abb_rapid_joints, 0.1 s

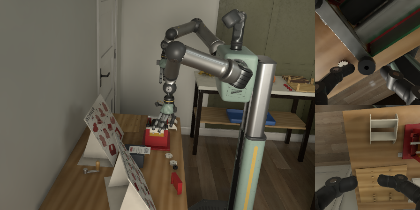R joints 137 55 -128 123 -78 23 62, 438 -302 309, 0 0 -100, 0 100 0, 27, tips 0 -23 129, 23 102 129, 0 21 130, -23 102 129. L joints 113 17 -128 122 -53 5 -121, 402 86 143, -2 0 -100, -64 -77 1, 39, tips 0 29 145, 23 -99 133, 0 -27 147, -23 -103 129. Torso joints 811. Base. Camera 448 1793 909, 1 -94 -35, -100 -3 6
T_ROB_R: MoveAbsJ [137.5,54.8,-128.1,123.3,-78.3,22.6,61.8], vmax, fine, tool0;
T_ROB_R: g_MoveTo 26.8;
T_ROB_R: Set_thumb [0.0,-23.1,129.1];
T_ROB_R: Set_index [23.0,102.4,129.1];
T_ROB_R: Set_middle [0.0,21.4,130.4];
T_ROB_R: Set_ring [-23.0,102.5,129.2];
T_ROB_L: MoveAbsJ [113.0,17.3,-127.8,122.0,-53.1,4.8,-121.3], vmax, fine, tool0;
T_ROB_L: g_MoveTo 38.6;
T_ROB_L: Set_thumb [0.0,28.9,144.9];
T_ROB_L: Set_index [23.0,-98.9,132.6];
T_ROB_L: Set_middle [0.0,-27.4,146.8];
T_ROB_L: Set_ring [-23.0,-102.6,129.2];
Set_torso [811.0];
Set_base [0.0,0.0,0.0];

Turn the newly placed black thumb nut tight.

T_ROB_R: g_MoveTo 26.7;
T_ROB_R: Set_thumb [0.0,-23.4,129.2];
T_ROB_R: Set_index [23.0,101.8,129.9];
T_ROB_R: Set_middle [0.0,21.5,130.3];
T_ROB_R: Set_ring [-23.0,101.8,129.9];
T_ROB_L: MoveAbsJ [113.0,17.4,-127.8,122.2,-53.0,4.7,-121.3], vmax, fine, tool0;
T_ROB_L: g_MoveTo 38.5;
T_ROB_L: Set_thumb [0.0,29.0,144.8];
T_ROB_L: Set_index [23.0,-102.9,128.6];
T_ROB_L: Set_middle [0.0,-27.6,146.9];
T_ROB_L: Set_ring [-23.0,-102.6,129.1];
Set_base [0.1,-0.1,0.0];
